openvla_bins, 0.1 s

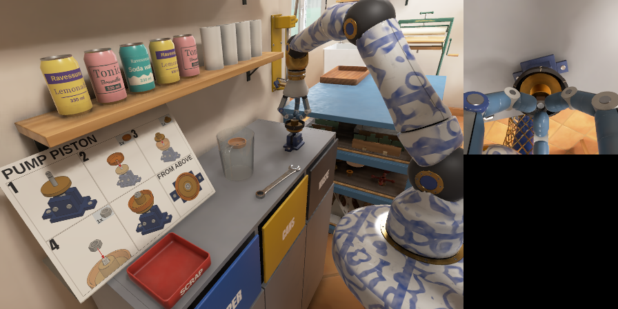R 235 -133 988, 8 87 49, 98 -15 10, 12, tips 0 -14 131, 12 7 132, -12 7 131. Base. Camera 485, -8 -88 -48

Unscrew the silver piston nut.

128 128 128 125 92 107 0 128 128 128 129 128 128 128 128 128 128 128 128
